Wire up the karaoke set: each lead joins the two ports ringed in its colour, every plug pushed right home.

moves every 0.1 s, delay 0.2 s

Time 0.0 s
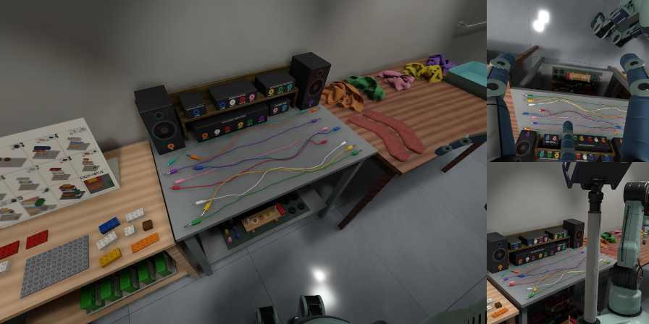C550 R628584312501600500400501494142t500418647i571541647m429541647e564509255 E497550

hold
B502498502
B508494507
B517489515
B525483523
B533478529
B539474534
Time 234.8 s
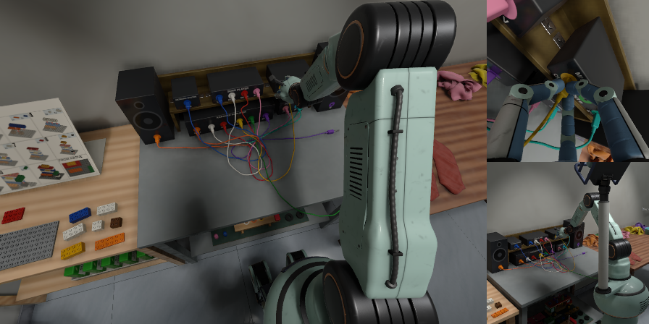C558 R544635426490556583583459538007t500486646i505502644m487508646e549536317 E485558

Rt499518490i490492493
hold
Rt499518490
Rt499514493i493494495m516489490
R500501503t500505498i497498498m506496497
R500501500t500499500i501501500m499500500
R500500499t500497500i503502500m497501500
R501500499t500495500i504502500m496502500
R501500498i504502500
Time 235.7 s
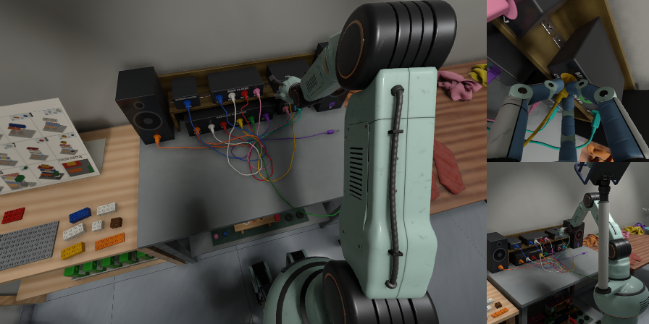C558 R544635426490555583583459538009t500485646i505503645m486508647e549536317 E485558

R501500497i504502501
Rt500500501i508505501m499500500
Ri507505502
Rt500500501i506504501
Rt500499500
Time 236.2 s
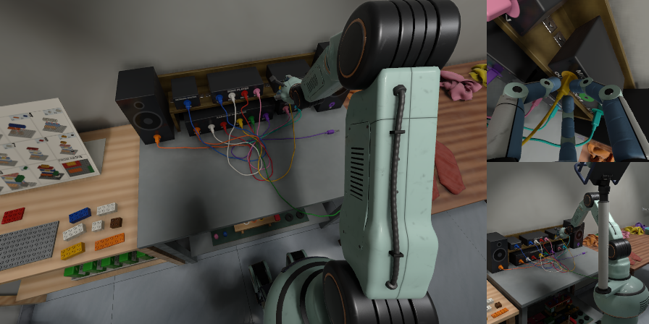C558 R545635425490555583583459538019t500480646i511506645m482510647e549536316 E485558

R500500499
R501495494i501501501
R503489488500501500500
R505487483500507500500
R507488481500513500500
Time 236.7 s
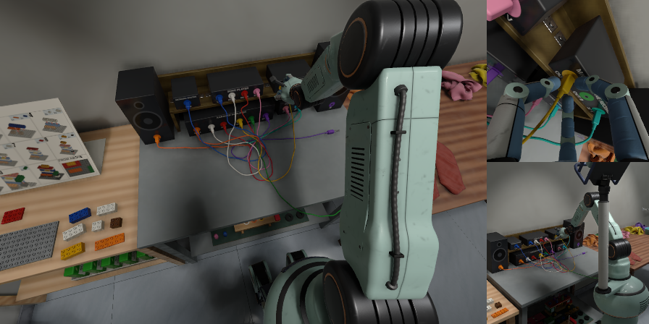C558 R545635424490555583583459538024t500480647i517510646m482510647e549535315 E485558

R510492480500516500500
R514497478500518500500
R517503478500519500500
R518508480500519500500
R518513482500520500500
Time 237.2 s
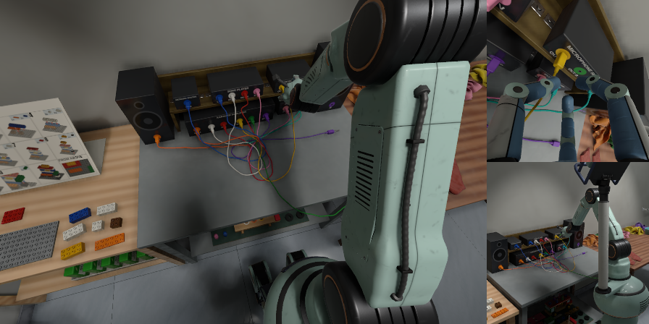C558 R550630413509555583590459517025t500480647i517511647m482510647e546527308 E485558

R518516484500520499500
R517517486500520499500
R517517488500519500500
R518518489500519500500
R519519491500520500500
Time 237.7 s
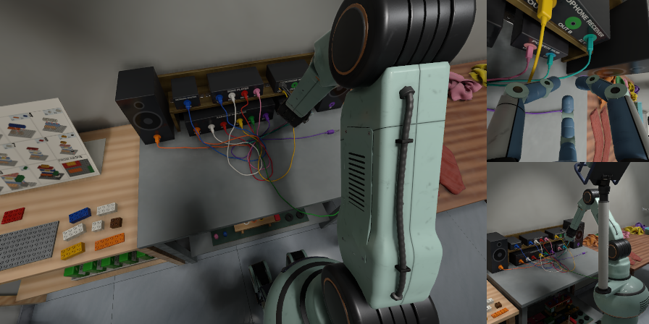C558 R561636404538555575590459484025t500480647i517511647m482510647e542530310 E485558

R518520494500519500500
R518521496500519500500
R518520498500519500500
R518521498500519499500
R518521499500519499500
